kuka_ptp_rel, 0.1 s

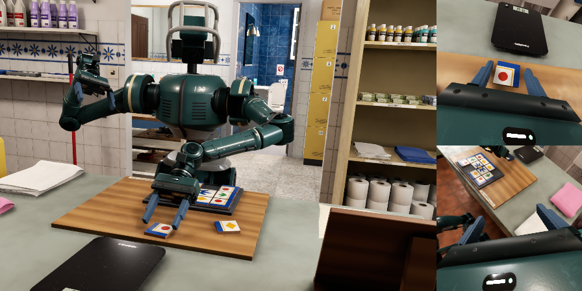R joints 10 64 44 144 -71 92 -10, 302 -255 251, 57 54 -62, 80 -52 29, 110. L joints 82 33 -96 83 -150 48 73, 689 144 40, 83 -8 -56, -10 -100 0, 66. Torso joints 341. Base. Camera 1425 441 413, -95 -22 -23, -23 97 5

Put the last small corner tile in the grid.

L: PTP_REL {A1 -0.21, A2 -0.22, A3 0.01, A4 -0.42, A5 -0.15, A6 -0.21, A7 0.02}
